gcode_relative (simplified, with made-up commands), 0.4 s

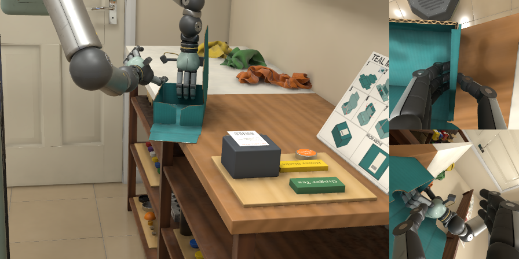R 400 76 1029, 44 89 -5, -71 39 59, 105, tips 0 -64 146, 23 57 147, 0 59 146, -23 57 147. L 538 125 922, -2 -4 -100, 32 95 -4, 4, tips 0 11 143, 23 -11 146, 0 -10 146, -23 -10 145. Base. Camera 72 -1895 1489, 23 92 -32, 97 -22 5

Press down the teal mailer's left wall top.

T1 G91 G1 X30.6 Y70.1 Z-11.4 A0.1 B0.0 C-2.3 S99.6
T1 M100 (thumb) 0.0 2.8 0.9
T1 M100 (index) 0.0 0.7 0.2
T1 M100 (middle) 0.0 -0.3 -0.2
T1 M100 (ring) 0.0 0.4 0.1
T2 G91 G1 X4.5 Y-1.8 Z-0.3 A0.2 B-0.2 C-2.7 S0.0
